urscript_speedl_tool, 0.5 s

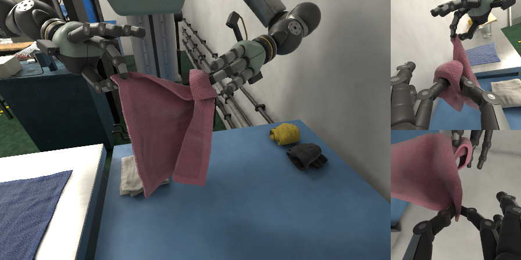R -133 139 324, 79 28 -55, 37 -93 5, 0, tips 0 -8 145, 23 78 145, 0 10 148, -23 78 145. L 15 176 376, -82 22 -53, -37 50 78, 1, tips 0 11 146, 23 -78 145, 0 -8 148, -23 -83 143. Base. Camera 1378, -1 62 78, 100 2 0

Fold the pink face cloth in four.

speedl(in_tool([-0.014, 0.043, 0.007, 0.09, -0.21, -0.60]), a=5) # right
rq_move(255) # right
set_thumb([0.000, 0.000, 0.000]) # right
set_index([0.000, 0.000, 0.000]) # right
set_middle([0.000, 0.000, 0.000]) # right
set_ring([0.000, 0.000, 0.000]) # right
speedl(in_tool([-0.017, 0.008, 0.010, 0.04, -0.05, 0.07]), a=5) # left
rq_move(255) # left
set_thumb([0.000, 0.000, 0.000]) # left
set_index([0.000, 0.000, 0.000]) # left
set_middle([0.000, 0.000, 0.000]) # left
set_ring([0.000, 0.000, 0.000]) # left
set_base([0.000, 0.000, 0.000])
